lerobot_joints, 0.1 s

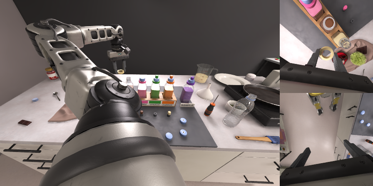R joints 136 26 -96 97 -47 100 -107, 340 -71 380, 0 0 -100, 0 100 0, 110. L joints 63 128 -70 84 -74 90 -115, 107 672 210, -1 1 -100, -96 -27 0, 43. Torso joints 476. Base. Head 74 37. Camera 64 84 464, 22 77 -60, 96 -28 0
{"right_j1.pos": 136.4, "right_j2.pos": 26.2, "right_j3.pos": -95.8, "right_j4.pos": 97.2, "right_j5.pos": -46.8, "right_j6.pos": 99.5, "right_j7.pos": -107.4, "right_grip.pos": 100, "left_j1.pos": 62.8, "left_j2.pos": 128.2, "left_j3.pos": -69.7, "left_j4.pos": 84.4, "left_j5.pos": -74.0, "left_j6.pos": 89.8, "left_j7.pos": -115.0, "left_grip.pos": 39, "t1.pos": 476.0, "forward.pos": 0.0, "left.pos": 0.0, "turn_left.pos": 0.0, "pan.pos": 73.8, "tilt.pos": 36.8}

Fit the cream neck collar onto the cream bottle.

{"right_j1.pos": 136.4, "right_j2.pos": 26.3, "right_j3.pos": -95.8, "right_j4.pos": 97.2, "right_j5.pos": -46.8, "right_j6.pos": 99.5, "right_j7.pos": -107.4, "right_grip.pos": 100, "left_j1.pos": 63.1, "left_j2.pos": 135.8, "left_j3.pos": -66.8, "left_j4.pos": 91.6, "left_j5.pos": -71.2, "left_j6.pos": 93.3, "left_j7.pos": -111.9, "left_grip.pos": 31, "t1.pos": 476.0, "forward.pos": 0.1, "left.pos": 0.0, "turn_left.pos": 0.0, "pan.pos": 73.6, "tilt.pos": 36.8}
